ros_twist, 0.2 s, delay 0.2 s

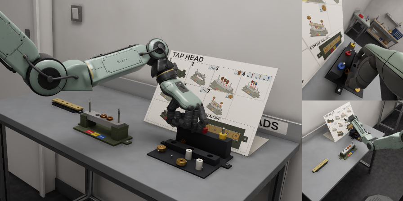R 707 -263 66, 0 1 -100, 11 -99 -1, 25, tips 22 26 129, 22 87 130, 8 53 89, -13 48 80. Camera -70 -858 453, 69 66 -29, 71 -71 6

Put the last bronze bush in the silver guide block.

twist: {linear: {x: 0.000, y: 0.000, z: -0.036}, angular: {x: 0.00, y: 0.00, z: 0.04}}
gripper: {position: 0.018}
thumb: {thumb_x: 0.001, thumb_y: 0.017, thumb_z: -0.001}
index: {index_x: 0.004, index_y: -0.025, index_z: 0.001}
middle: {middle_x: 0.000, middle_y: 0.000, middle_z: 0.000}
ring: {ring_x: 0.000, ring_y: 0.000, ring_z: 0.000}
